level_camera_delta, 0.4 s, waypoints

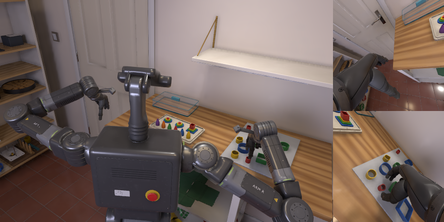R 406 691 865, 0 100 1, 25 0 97, 47, tips 15 16 124, 24 78 126, 6 78 125, -10 41 66, -21 39 59. L -319 621 1089, 0 100 0, -8 0 -100, 96, tips 15 12 123, 21 -106 124, 4 -106 125, -13 -107 122, -28 -104 102. Base. Camera 758, 1 49 87, 100 -2 0

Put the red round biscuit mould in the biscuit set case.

R503502498500500500500t500500500i500500500m500500500r500500500l500500500 L500500500500500500500 B500500500
